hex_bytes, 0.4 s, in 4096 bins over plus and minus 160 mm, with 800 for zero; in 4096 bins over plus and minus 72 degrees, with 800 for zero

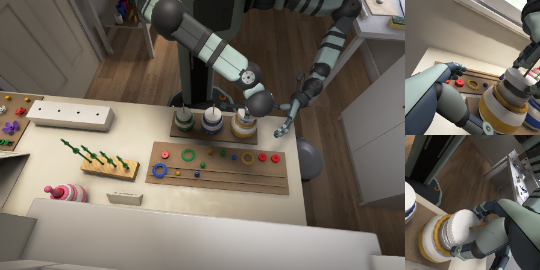R 169 591 404, -1 100 -1, 34 1 94, 62, tips 13 4 105, 20 79 105, 5 78 105, -9 36 47. L 258 637 411, -95 31 -7, -7 1 100, 81, tips 13 28 92, 18 -106 93, 3 -107 94, -10 -107 91. Base. Camera 1478, 2 88 47, 100 -2 0

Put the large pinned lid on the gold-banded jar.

7FC8018977F87F680069D800800800800800800800800800800800800800800800800800800016800800800800800800800800800800800800800800800
